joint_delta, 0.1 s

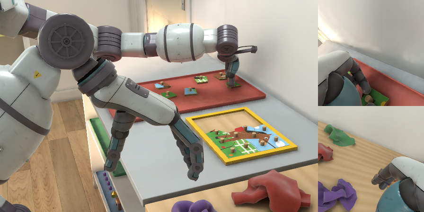R joints 63 54 -7 118 53 -98 27, 681 -398 263, 0 0 -100, 100 0 0, 119, tips 21 -14 152, 30 130 154, 6 130 155. L joints 80 41 -37 59 14 -95 89, 857 630 11, 0 3 -100, -3 -100 -3, 10, tips 24 -37 133, 26 -79 135, 8 -54 93. Torso joints 411. Base. Camera 787 -1026 654, -13 90 -41, 99 12 -4

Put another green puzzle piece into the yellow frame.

R500500500500500500500500 L501498500497499498503494t500497500i501505500m500500500
